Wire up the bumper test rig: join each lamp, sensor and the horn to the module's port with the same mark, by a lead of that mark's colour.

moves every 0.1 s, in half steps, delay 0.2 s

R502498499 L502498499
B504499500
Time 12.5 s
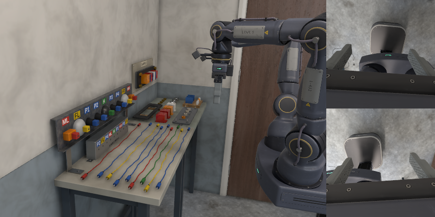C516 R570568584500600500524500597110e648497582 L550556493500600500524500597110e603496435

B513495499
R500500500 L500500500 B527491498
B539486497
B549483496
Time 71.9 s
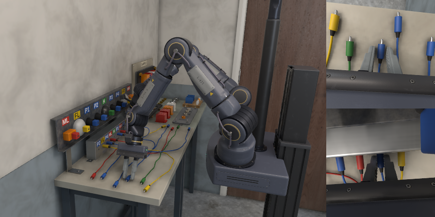C516 R454628602463592510527500596012e536529619 L471636490489591461403500526013e515515506

R504498500 L502500499
R504498500
hold
R504498500500500500512 L502498499
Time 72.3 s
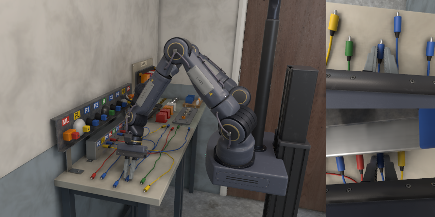C516 R454628602461591511527500596012e537528619 L470636490490591461403500526012e515515506

L502488499
L502474499500504500500
L498460505500516500500
L492452512500528500500
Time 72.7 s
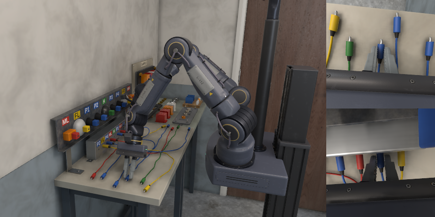C516 R455628602461592511527500596024e537528619 L470634490489591461404500527012e517513505

L489454516500536500500
R502496499 L489464516500540500500
R507486497 L488470516500540500500
R518472496 L487470519500540500500
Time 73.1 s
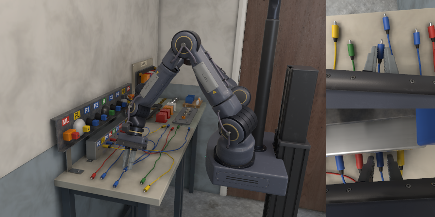C516 R455628602461592511527500596024e537528619 L468626493481591465413500549012e523508500

R539456500500510500500 L488472523500540500500
R557446505500520500500 L490474526501540502500
R562456516500528500500 L488476527501540502500
R562472525502536499500 L485478531500542500500
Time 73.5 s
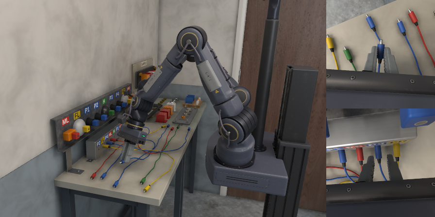C516 R462620602462591513533500594024e543520618 L465620498471591472430500572012e527504496

R560484530502540499500 L484482533500540500500
R560484530500540500500 L485484535500540500500
R560486532500540500500 L487486539500540500500
R560488532500540500500 L487488541500540500500
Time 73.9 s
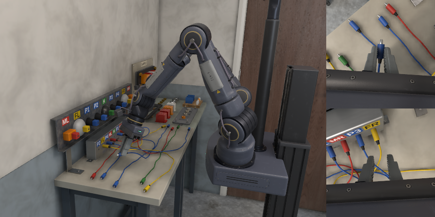C516 R474615608466591523557500582024e551512615 L462616505464591481455500589012e528503492

R560492530500540500500 L485494544501540502500
R560494530500540500500 L485500544501540502500
R560500530501540497500e519490503 L486510548500540500500
R560504530502540499500 L482520554502542499500
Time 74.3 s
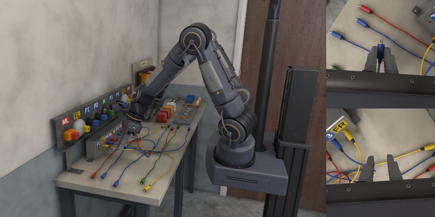C516 R486614615474591532578500562024e557508614 L459615514460591492482500598012e527504490

R560508532500540500500 L479532560502542499500
R560510532500540500500 L472542561500540500500
R560512530500540500500 L455542555501534502500
R559516529500540500500 L442538546501528502500
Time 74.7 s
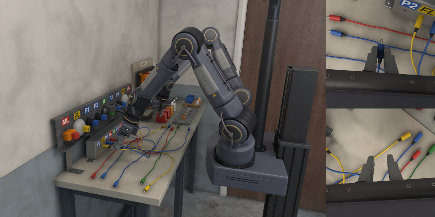C516 R499615621485591538593500537024e561506614 L454621526460592504511500599012e519509491

R559518529500540500500 L449526527500518500500
R560520530499540498500 L464514514500510500500
R562520531500540500500 L482504504
R562522531502540499500
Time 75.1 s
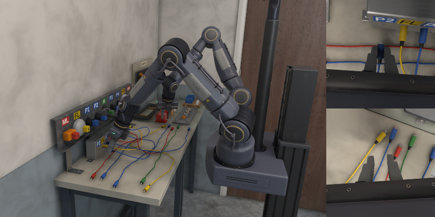C516 R510619628496591540600500509024e562505614 L444628532461592510526500597012e509518492

R560524530502538499500 L502498499
R556526528500536500500
R545520522500530500500
R530512513500520500500
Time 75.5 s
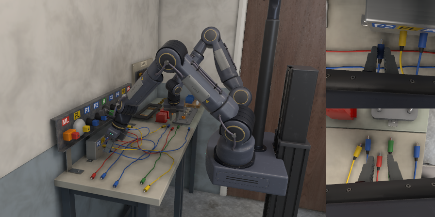C516 R523624634507591540598500481024e562506616 L443628533461591511526500596012e509518491

R516504506
R505500502500502500500
hold
hold
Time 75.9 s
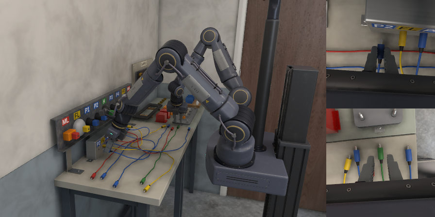C516 R526626636511591539596500472024e562506616 L443628533461591510526500596012e509518491

R502506505 L490498502
R505518511 L478498505
R506534513 L476500506
R505544511 L483498506
R504538505 L485498505
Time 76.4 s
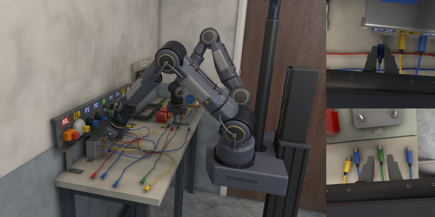C516 R527629638511591539596500472024e559508617 L440628533461592510526500596012e507521491

R503526501e478518510 L482498504
R502514499 L480498504e485518491
R500506500500500500476 L476498506e486518493
L475496507e491512500
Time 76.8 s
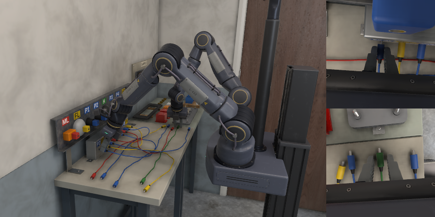C516 R527636639511591539596500473024e554512619 L437628534462592510526500596012e505523491

Le495506504
L487494501
L501492497
L504492498
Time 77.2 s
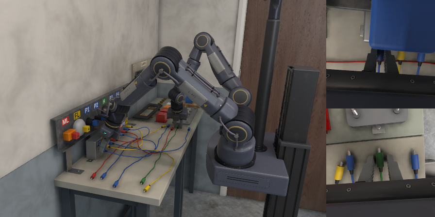C516 R527636639511591539596500473015e554512619 L436628535464593509526500597012e504524490

R502500499
hold
L502492499
hold
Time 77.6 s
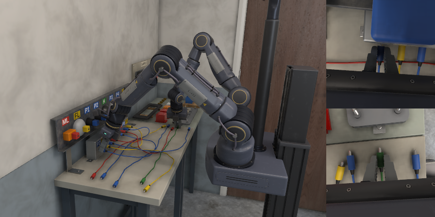C516 R527636639512591539596500472012e554512619 L436629535462592510526500596012e505523490

hold
L502490499
L502486499
hold
hold
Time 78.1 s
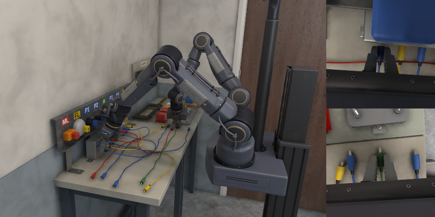C516 R527636639511591539596500472012e554512619 L436628535462592510526500596012e505523490

L500494500
L498498501
L492500501
L486500502
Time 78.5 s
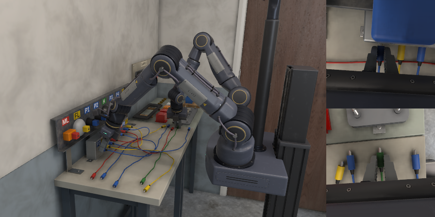C516 R527636639511591539596500473012e554512619 L436628535462592510526500596012e505523490

L480500504
L476500506
L478500505
hold
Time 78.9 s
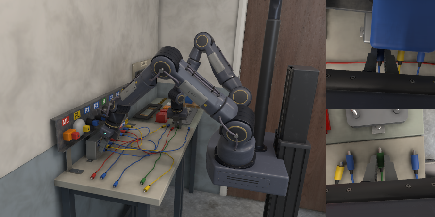C516 R527636639511591539596500472012e554512619 L435628535463592510526500597012e503525490

L496498500
L505498498502500505500
L507498497
hold
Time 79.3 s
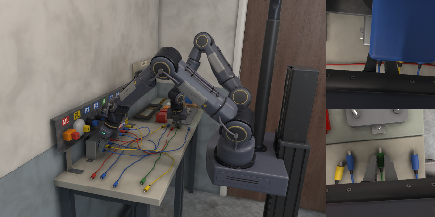C516 R527636639512591539596499472012e554512619 L435628535462592511527500596012e504524490

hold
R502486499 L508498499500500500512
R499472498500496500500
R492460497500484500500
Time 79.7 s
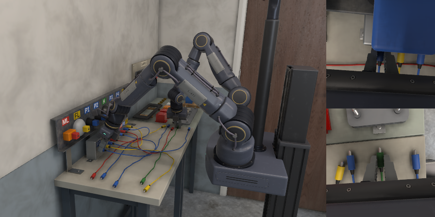C516 R527636639512591539596500472012e555512619 L435628535461591511527500596012e504523491

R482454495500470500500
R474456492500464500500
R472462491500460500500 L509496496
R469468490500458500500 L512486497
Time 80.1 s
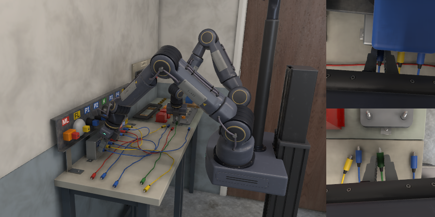C516 R524627638505591540599499490014e562507618 L435628535461591511527500596023e505523491

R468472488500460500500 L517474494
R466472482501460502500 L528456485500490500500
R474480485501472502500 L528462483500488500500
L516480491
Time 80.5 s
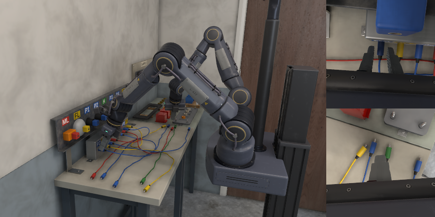C516 R517621635493591540598500519000e567504617 L439623533460591510524500597024e508519489

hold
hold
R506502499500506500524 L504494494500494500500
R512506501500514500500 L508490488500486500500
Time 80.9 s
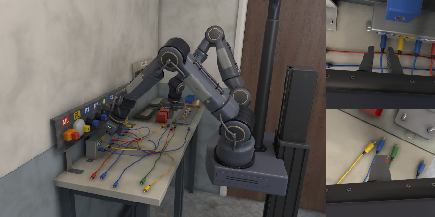C516 R515620634490591540597500524000e568504617 L440621532460591509521500598024e510517489

R520512504500526500500 L512488477500476500500
R523516507500536500500 L513486470500466500500
R526518508500540500500 L513486466500460500500
R526518508500538500500 L515486465500460500500
